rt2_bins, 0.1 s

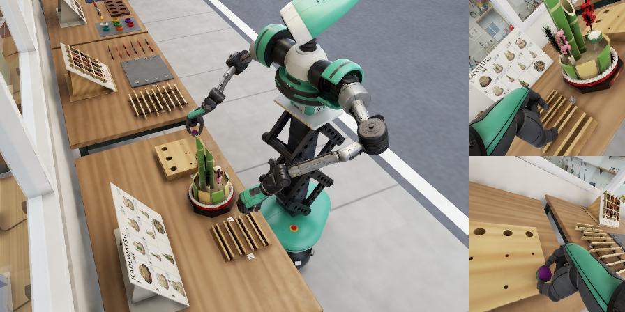R 437 -281 94, 15 14 -98, 69 -72 0, 18, tips 15 25 124, 15 71 125, 6 44 67, -10 40 59, -21 40 53. L 528 288 128, 1 -2 -100, -86 51 -2, 25, tips 15 -20 124, 15 -75 126, 7 -43 74, -10 -40 66, -21 -39 59. Base. Camera 1095 1007 1241, -42 -61 -67, -82 57 0

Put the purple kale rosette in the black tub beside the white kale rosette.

0 128 128 134 128 128 128 248 128 128 128 128 128 128 128 128 128 128 128 128 128 128 128 128 128 128 128 128 128 189 128 128 128 128 128 128 128 128 128 128 128 128 128 128 128 128 128 128
